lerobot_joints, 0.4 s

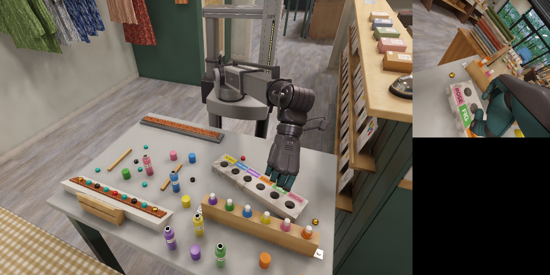R joints -29 107 231 -19 -75 19, 754 334 71, 2 -13 -99, 99 12 0, 7, tips 17 29 104, 18 66 105, 6 36 87, -9 32 78, -19 32 70. Torso joints 419. Base. Camera 1221 309 581, -73 -29 -62, -34 94 -5
{"j1.pos": -29.1, "j2.pos": 107.4, "j3.pos": 231.1, "j4.pos": -19.4, "j5.pos": -74.9, "j6.pos": 19.5, "grip.pos": 8, "thumb_x.pos": 17.4, "thumb_y.pos": 28.7, "thumb_z.pos": 103.5, "index_x.pos": 18.0, "index_y.pos": 66.2, "index_z.pos": 104.8, "middle_x.pos": 6.2, "middle_y.pos": 35.9, "middle_z.pos": 87.3, "ring_x.pos": -8.9, "ring_y.pos": 31.5, "ring_z.pos": 78.1, "little_x.pos": -18.6, "little_y.pos": 32.4, "little_z.pos": 70.5, "t1.pos": 418.8, "forward.pos": 0.0, "left.pos": 0.0, "turn_left.pos": 0.0}

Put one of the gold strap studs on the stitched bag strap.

{"j1.pos": -33.5, "j2.pos": 104.0, "j3.pos": 298.9, "j4.pos": -23.6, "j5.pos": -73.8, "j6.pos": 21.2, "grip.pos": 8, "thumb_x.pos": 17.3, "thumb_y.pos": 28.7, "thumb_z.pos": 103.5, "index_x.pos": 17.9, "index_y.pos": 66.3, "index_z.pos": 104.8, "middle_x.pos": 6.1, "middle_y.pos": 36.4, "middle_z.pos": 87.7, "ring_x.pos": -8.9, "ring_y.pos": 31.3, "ring_z.pos": 77.3, "little_x.pos": -18.0, "little_y.pos": 32.0, "little_z.pos": 70.8, "t1.pos": 418.7, "forward.pos": 0.0, "left.pos": 0.1, "turn_left.pos": 0.0}
